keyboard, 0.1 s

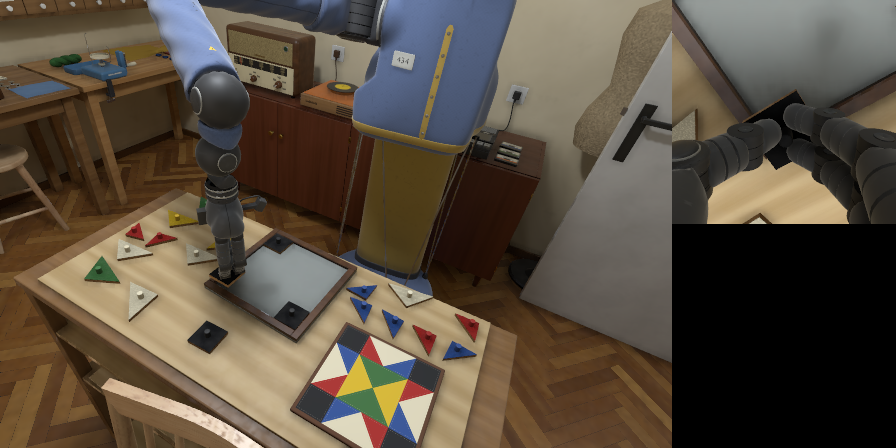R -179 580 593, -1 100 0, 41 0 -91, 3, tips 0 -14 176, 15 9 178, -15 14 178. Base. Camera 663, 6 60 80, 100 -9 0

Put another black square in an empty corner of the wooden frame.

> d2 f6 w2 x3
